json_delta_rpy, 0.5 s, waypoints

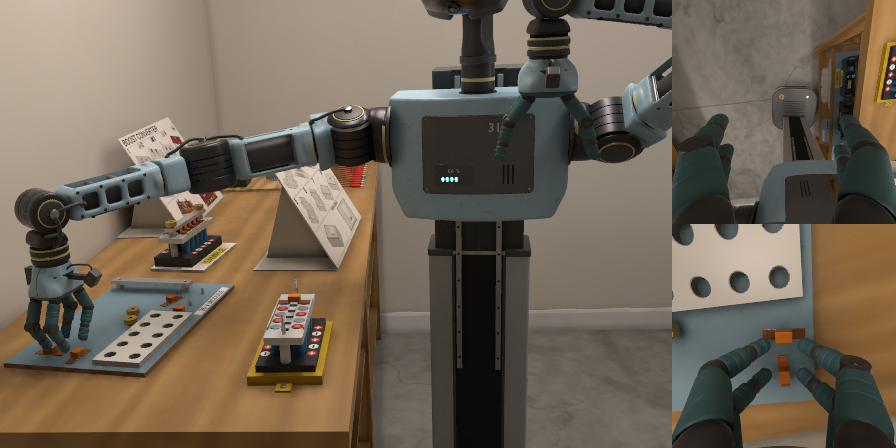R 423 -675 902, 0 0 -100, 99 -13 0, 27, tips 19 -22 131, 19 22 131, -19 22 131, -19 -22 131. L 307 101 1187, 0 0 -100, 0 -100 0, 112, tips 19 66 131, 19 -66 131, -19 -66 131, -19 66 131. Base. Camera 1398 17 1390, -94 -21 -28, -20 98 -5

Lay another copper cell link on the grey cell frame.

{"right": {"position": {"x": 1.6, "y": 3.0, "z": -17.4}, "rotation": {"roll": 0.0, "pitch": 0.2, "yaw": 0.5}, "grip": 0.13, "thumb": {"thumb_x": 0.0, "thumb_y": 6.8, "thumb_z": 0.0}, "index": {"index_x": 0.0, "index_y": -8.1, "index_z": 0.0}, "middle": {"middle_x": 0.0, "middle_y": -7.9, "middle_z": 0.0}, "ring": {"ring_x": 0.0, "ring_y": 6.3, "ring_z": 0.0}}, "left": {"position": {"x": 0.3, "y": -0.1, "z": -0.1}, "rotation": {"roll": 0.0, "pitch": 0.1, "yaw": 0.0}}, "base": {"forward": -0.1, "left": -0.1, "turn_left": 0.0}}
